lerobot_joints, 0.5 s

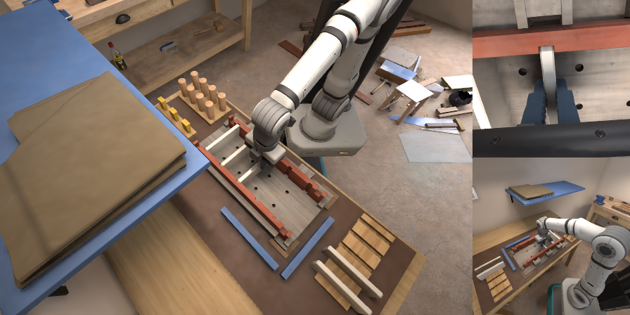R joints 46 4 112 0 64 1, 350 -302 74, 0 -1 -100, 73 68 -1, 11. Torso joints 300. Base. Camera 671 -381 683, -49 0 -87, 2 100 -1
{"j1.pos": 46.0, "j2.pos": 4.4, "j3.pos": 111.6, "j4.pos": -0.3, "j5.pos": 63.7, "j6.pos": 1.3, "grip.pos": 10, "t1.pos": 299.8, "forward.pos": 0.0, "left.pos": 0.0, "turn_left.pos": 0.0}

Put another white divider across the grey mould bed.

{"j1.pos": 46.0, "j2.pos": 4.5, "j3.pos": 111.7, "j4.pos": -0.4, "j5.pos": 63.6, "j6.pos": 1.3, "grip.pos": 28, "t1.pos": 299.6, "forward.pos": -0.2, "left.pos": 0.0, "turn_left.pos": 0.0}
